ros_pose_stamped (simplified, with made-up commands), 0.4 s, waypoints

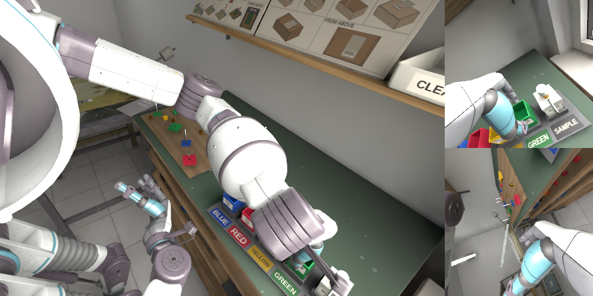R 224 25 907, -29 82 50, 51 57 -64, 119, tips 21 -14 152, 30 130 154, 6 130 155. L 490 -361 869, 1 1 -100, -99 -13 -1, 26, tips 21 -26 153, 22 -88 155, 9 -56 79. Base. Camera 171 -463 1395, 45 63 -63, 83 -56 3
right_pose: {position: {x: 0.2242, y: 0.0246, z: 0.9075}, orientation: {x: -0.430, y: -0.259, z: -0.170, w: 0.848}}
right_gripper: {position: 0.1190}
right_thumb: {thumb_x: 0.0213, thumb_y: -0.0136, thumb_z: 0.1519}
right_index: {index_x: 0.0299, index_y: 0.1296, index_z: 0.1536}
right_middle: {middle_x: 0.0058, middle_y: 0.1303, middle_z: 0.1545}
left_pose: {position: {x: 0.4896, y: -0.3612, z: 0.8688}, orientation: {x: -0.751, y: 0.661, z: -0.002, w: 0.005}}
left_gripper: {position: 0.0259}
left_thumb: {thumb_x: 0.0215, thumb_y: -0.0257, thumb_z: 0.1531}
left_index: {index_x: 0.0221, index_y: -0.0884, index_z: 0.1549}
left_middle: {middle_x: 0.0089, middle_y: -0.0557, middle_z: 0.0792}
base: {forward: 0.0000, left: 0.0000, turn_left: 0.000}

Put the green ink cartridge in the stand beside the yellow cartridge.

right_thumb: {thumb_x: 0.0212, thumb_y: -0.0135, thumb_z: 0.1519}
right_index: {index_x: 0.0300, index_y: 0.1295, index_z: 0.1536}
right_middle: {middle_x: 0.0057, middle_y: 0.1302, middle_z: 0.1545}
left_pose: {position: {x: 0.4887, y: -0.3607, z: 0.8589}, orientation: {x: -0.751, y: 0.661, z: -0.002, w: 0.004}}
left_gripper: {position: 0.0109}
left_thumb: {thumb_x: 0.0222, thumb_y: -0.0422, thumb_z: 0.1501}
left_index: {index_x: 0.0242, index_y: -0.0724, index_z: 0.1518}
left_middle: {middle_x: 0.0089, middle_y: -0.0558, middle_z: 0.0792}
base: {forward: 0.0001, left: -0.0001, turn_left: 0.000}
